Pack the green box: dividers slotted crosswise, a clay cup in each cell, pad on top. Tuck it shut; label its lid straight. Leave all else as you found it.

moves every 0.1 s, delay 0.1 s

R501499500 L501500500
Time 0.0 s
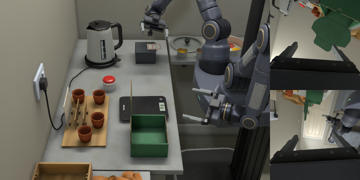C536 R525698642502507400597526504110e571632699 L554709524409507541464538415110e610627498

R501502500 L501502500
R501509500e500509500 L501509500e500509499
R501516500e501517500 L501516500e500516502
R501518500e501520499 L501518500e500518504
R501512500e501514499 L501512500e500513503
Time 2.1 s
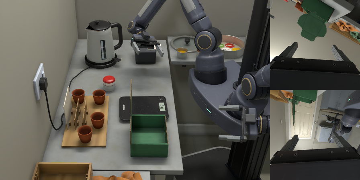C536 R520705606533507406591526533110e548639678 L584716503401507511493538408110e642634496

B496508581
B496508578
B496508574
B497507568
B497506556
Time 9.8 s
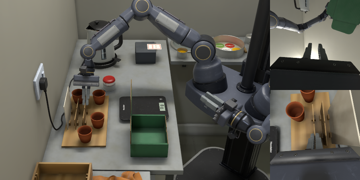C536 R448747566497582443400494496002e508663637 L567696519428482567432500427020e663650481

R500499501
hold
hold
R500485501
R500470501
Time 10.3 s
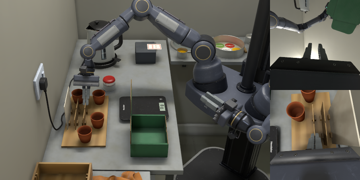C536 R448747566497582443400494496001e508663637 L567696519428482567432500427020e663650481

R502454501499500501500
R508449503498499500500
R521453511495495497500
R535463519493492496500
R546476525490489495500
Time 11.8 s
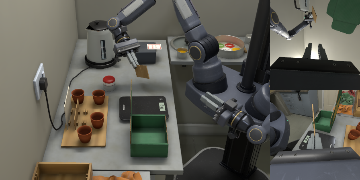C536 R507710588547545424414505450001e539640658 L567696519428482567432500427020e663650481

R543489463490490495500
R537491454492491495500
R532492451493492496500
R529493450494493497500
R528493450493494497500
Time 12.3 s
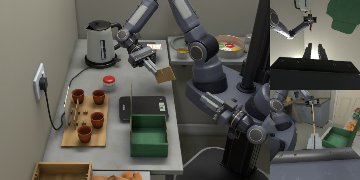C536 R527706567562529428424503435001e536642656 L567696519428482567432500427020e663650481

R528493450493494497500
R528493452494494497500
R523494460495495497500
R517495471497497498500
R509497484498499499500
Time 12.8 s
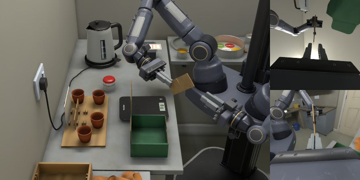C536 R541703545571518432431501427001e521651649 L567696519428482567432500427020e663650481

hold
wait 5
R501500501
hold
hold
hold
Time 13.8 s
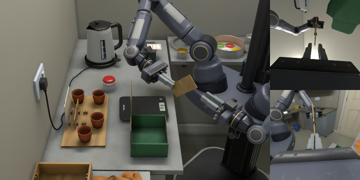C536 R542702542572518432431500427001e518653647 L567696519428482567432500427020e663650481

L494498507
L487496514499501499500
L481495519
L480495520499500499500
L482496518
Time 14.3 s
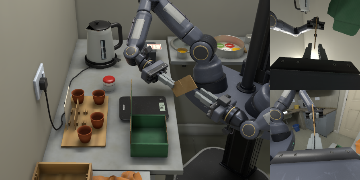C536 R542702542572518432431500427001e518653647 L561695524429484568431500428020e659650480

L487496515
L493498508
hold
hold
L502499500500500500480
hold
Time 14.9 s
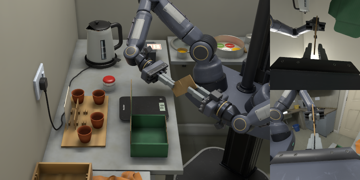C536 R542702542572518432431500427001e518653647 L556694529428484568431500427020e655650480

L501499501
hold
hold
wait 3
R501499501500500500512
hold
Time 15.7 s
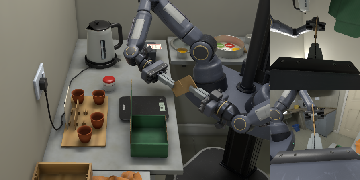C536 R542702542572518432431500427001e518653647 L556694529428484568431500427002e655650480

hold
hold
hold
hold
R495498505
R486496514
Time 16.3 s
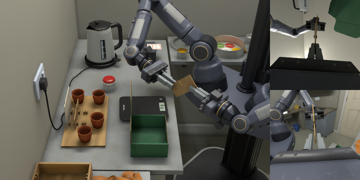C536 R542702542572517432431500427013e519653647 L556694529428484568431500427002e655650480

R475498525501502502500
R466502533504504503500
R459507536507507504500 L502500501497502501500
R454511536509510505500 L502500501491505502500
R451514531510512506500 L502500502486508504500
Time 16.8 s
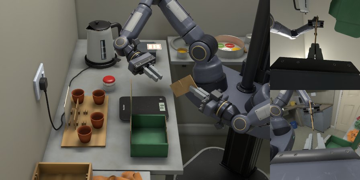C536 R525703556565525429426502433013e525649653 L556694529430486570430498429002e655650480

R449515523511512506500 L502500502483510504500
R445516514512513507500 L502501502483510504500
R443517506513514507500 L502501501483510504500
R442517502513514508500 L502501501484510505500
R442516501513514508500 L502501501483510505500
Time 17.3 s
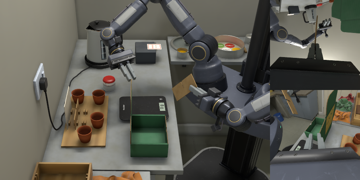C536 R497712565544547424412504452013e527647653 L556695530443504582420474446002e652645484

R444516501513514508500 L502501501484509505500
R445516501513514508500 L502501501484509505500
R446516502512514508500 L501502500484509505500
R446516502512514508500 L501502500483509505500
R446515503512514507500 L501502500484509505500
